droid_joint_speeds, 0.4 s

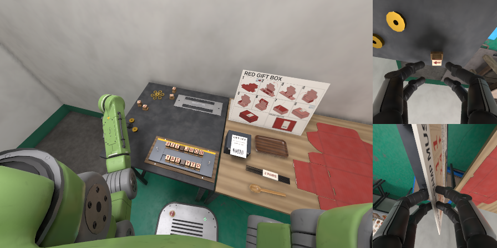R joints 101 -5 94 47 114 152 5, -18 -672 1117, -10 -36 -93, 98 14 -16, 0, tips 18 -7 146, 18 7 146, -18 7 146, -18 -6 146. L joints 24 -21 73 57 23 -125 18, 433 451 892, -3 38 -92, -100 -6 1, 40, tips 18 28 147, 18 -28 147, -18 -28 147, -18 28 147. Torso joints 703. Base. Head 8 55. Camera 102 8 1539, 57 8 -82, 14 -99 0

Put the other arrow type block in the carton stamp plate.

[0.00, 0.00, 0.00, 0.00, 0.00, 0.00, 0.00, 1.00, 0.000, 0.000, 0.000, 0.000, 0.000, 0.000, 0.000, 0.000, 0.000, 0.000, 0.000, 0.000, 0.08, 0.02, -0.06, 0.00, -0.05, 0.10, -0.09, 0.68, 0.000, 0.000, 0.000, 0.000, 0.000, 0.000, 0.000, 0.000, 0.000, 0.000, 0.000, 0.000, 0.000, 0.000, 0.000, 0.000, 0.00, 0.00]
